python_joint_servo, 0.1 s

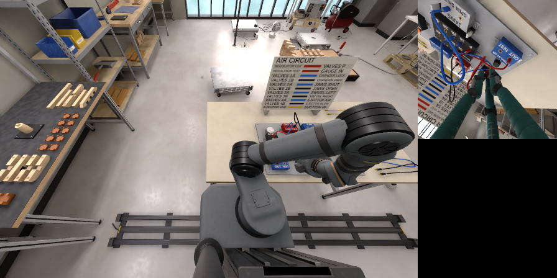R joints -14 114 35 127 -98 -46 -50, 333 -295 165, 59 -13 -80, -78 18 -60, 15. Torso joints 853. Base. Head 0 57. Camera 10 168 841, 54 0 -84, 0 -100 0
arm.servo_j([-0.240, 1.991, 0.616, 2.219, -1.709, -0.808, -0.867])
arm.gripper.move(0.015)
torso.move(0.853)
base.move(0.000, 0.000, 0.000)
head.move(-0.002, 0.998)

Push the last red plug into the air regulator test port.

arm.servo_j([-0.295, 2.032, 0.745, 2.177, -1.598, -0.764, -1.017])
arm.gripper.move(0.000)
